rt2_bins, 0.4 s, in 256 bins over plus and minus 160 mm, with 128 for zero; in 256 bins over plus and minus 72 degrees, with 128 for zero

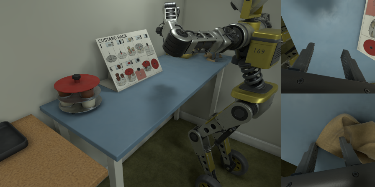R 340 -317 15, 0 0 -100, 84 -54 0, 44. L 296 298 202, 6 -17 -98, 98 -16 9, 53. Base. Camera -348 1077 463, 66 -59 -46, -66 -75 0

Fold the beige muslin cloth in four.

0 128 128 127 128 128 128 161 128 128 128 128 128 128 131 128 128 128
